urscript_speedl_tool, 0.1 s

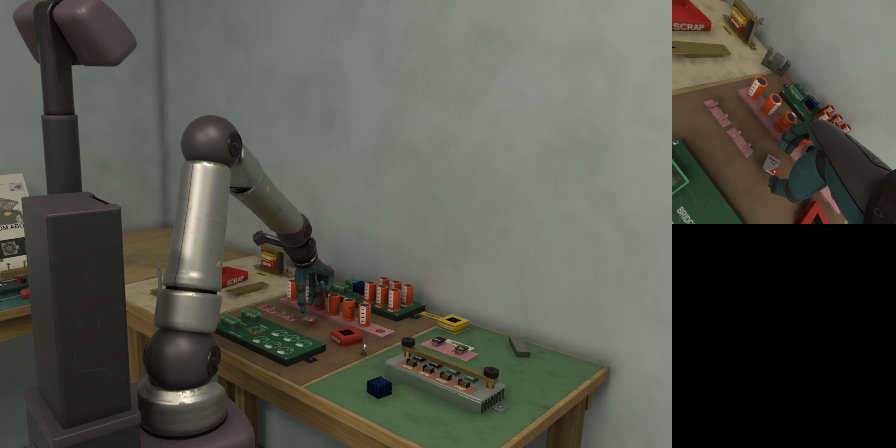R -52 520 1435, -1 100 0, 41 0 91, 41, tips 15 18 124, 23 75 125, 7 74 125, -10 40 66, -22 39 60. Base. Camera 574, 1 22 98, 100 -2 0

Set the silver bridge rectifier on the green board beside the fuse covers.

speedl(in_tool([0.000, 0.000, 0.000, 0.00, 0.00, 0.00]), a=5)
rq_move(146)
set_thumb([0.000, 0.000, 0.000])
set_index([0.000, 0.000, 0.000])
set_middle([0.000, 0.000, 0.000])
set_ring([0.000, 0.000, 0.000])
set_little([0.000, 0.000, 0.000])
set_base([0.000, 0.000, 0.00])
